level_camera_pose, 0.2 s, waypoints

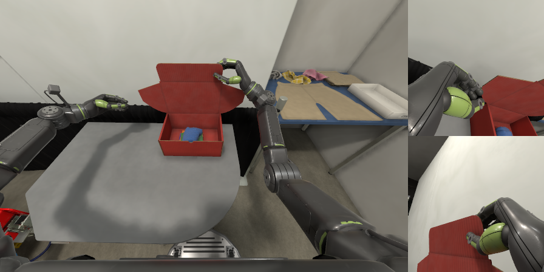R 49 228 537, -98 9 20, 0 -91 42, 8, tips 20 39 123, 21 66 126, 4 58 124, -12 57 121, -27 57 109. L -348 349 501, 95 27 18, 20 -2 -98, 3, tips 15 -38 124, 21 -57 125, 4 -56 125, -12 -57 121, -28 -59 109. Base. Head 0 48. Camera 1360, 0 74 67, 100 0 0
R512557384402509520500409542008t500500500i500500500m500500500r500500500l500500500 L413587375595527518520498402003t500500500i500500500m500500500r500500500l500500500 B500500500 E500500

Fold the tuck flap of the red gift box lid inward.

R512557384402508521500406533009t499498501i500499499r500501500l500501500 L413587375595527518519499402004r500499500
